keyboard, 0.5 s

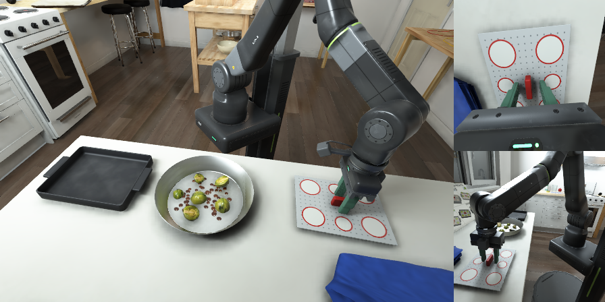R 295 448 333, 0 100 0, 19 0 98, 43. Camera 1280, 2 66 75, 100 -3 0

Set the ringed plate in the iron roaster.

> r5 x43
